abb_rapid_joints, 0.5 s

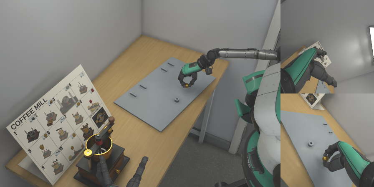R joints 100 133 -113 101 105 -36 -33, 224 -640 57, 1 0 -100, 98 -18 1, 12, tips 14 33 124, 24 60 125, 6 60 125, -10 41 57, -22 41 52. L joints 27 23 -5 121 79 -50 71, 499 56 396, -4 -98 17, -99 6 12, 96, tips 15 12 123, 21 -106 124, 4 -106 125, -13 -107 122, -28 -104 102. Torso joints 250. Base. Camera 448 534 1096, 1 -73 -69, -100 -1 0
T_ROB_R: MoveAbsJ [99.7,132.7,-113.1,100.8,104.7,-35.8,-33.4], vmax, fine, tool0;
T_ROB_R: g_MoveTo 11.9;
T_ROB_R: Set_thumb [14.5,33.3,123.8];
T_ROB_R: Set_index [24.3,59.9,125.0];
T_ROB_R: Set_middle [5.6,60.4,125.1];
T_ROB_R: Set_ring [-10.2,40.8,57.2];
T_ROB_R: Set_little [-21.5,40.8,51.9];
T_ROB_L: MoveAbsJ [27.0,22.8,-5.2,120.5,79.3,-50.4,71.1], vmax, fine, tool0;
T_ROB_L: g_MoveTo 96.0;
T_ROB_L: Set_thumb [15.1,12.0,123.1];
T_ROB_L: Set_index [21.1,-105.6,124.2];
T_ROB_L: Set_middle [4.0,-106.2,125.3];
T_ROB_L: Set_ring [-12.6,-106.9,121.5];
T_ROB_L: Set_little [-28.1,-104.4,102.2];
Set_torso [249.7];
Set_base [0.0,0.0,0.0];

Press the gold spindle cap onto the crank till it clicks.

T_ROB_R: MoveAbsJ [95.8,140.0,-106.4,115.3,96.2,-32.3,-30.9], vmax, fine, tool0;
T_ROB_R: g_MoveTo 0.0;
T_ROB_R: Set_thumb [17.4,53.2,116.8];
T_ROB_R: Set_index [22.3,50.0,121.1];
T_ROB_R: Set_middle [5.4,50.4,120.8];
T_ROB_R: Set_ring [-10.0,43.2,55.8];
T_ROB_R: Set_little [-21.0,40.6,51.9];
T_ROB_L: MoveAbsJ [27.2,22.8,-5.2,120.6,79.3,-50.4,71.2], vmax, fine, tool0;
Set_torso [248.9];
Set_base [-0.1,0.0,0.0];
